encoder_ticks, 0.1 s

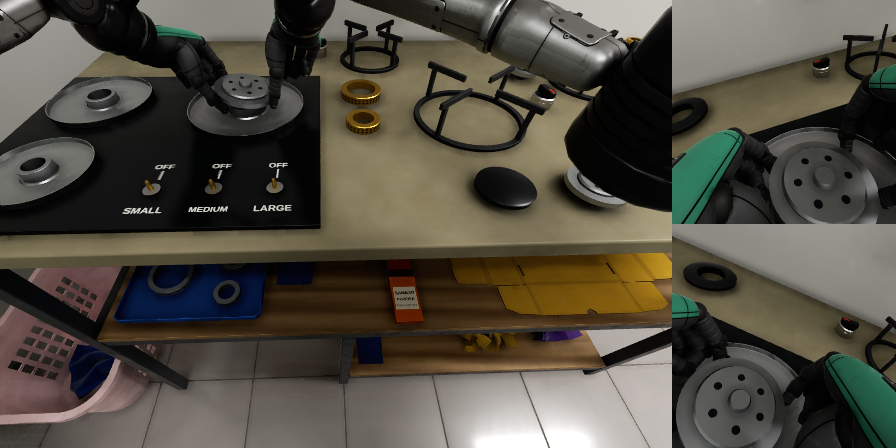R joints 116 6 -88 56 73 -59 61, 735 89 40, 0 31 -95, 100 1 0, 28, tips 12 17 124, 15 77 125, 6 43 72, -10 40 64, -21 39 58. L joints 104 46 -74 77 83 -54 40, 735 171 31, 1 -46 -89, -100 -2 -1, 28, tips 13 -17 124, 15 -77 126, 6 -43 72, -10 -41 64, -21 -39 58. Torso joints 91. Base. Camera 240 -2 284, 63 -2 -77, -2 -100 1
3365,2113,1044,2686,2876,1373,2743,28,12,17,124,15,77,125,6,43,72,-10,40,64,-21,39,58,3229,2569,1203,2926,2996,1430,2507,28,13,-17,124,15,-77,126,6,-43,72,-10,-41,64,-21,-39,58,91,0,0,2048

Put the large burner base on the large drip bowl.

3353,2113,1041,2688,2867,1382,2749,24,16,19,124,15,74,125,6,43,72,-10,40,64,-21,39,58,3216,2567,1201,2926,2990,1444,2507,24,15,-20,124,15,-73,126,6,-43,72,-10,-41,64,-21,-39,59,91,0,0,2048
